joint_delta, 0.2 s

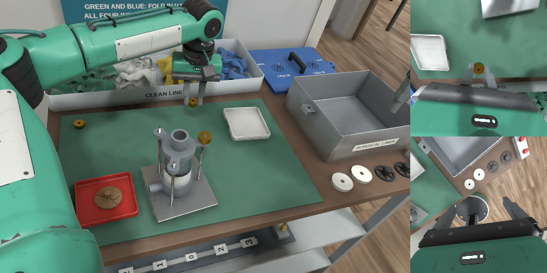R joints 107 44 -88 100 -75 102 -122, 570 -220 260, 0 0 -100, 0 -100 0, 110. L joints 92 41 -90 87 92 -91 57, 661 241 114, 1 -1 -100, -19 98 -1, 23. Torso joints 592. Base. Camera 77 190 591, 70 1 -72, 13 -98 12

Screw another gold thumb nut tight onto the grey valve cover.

R501499502498501503499500 L528547512580527468739477 T497 B500500500
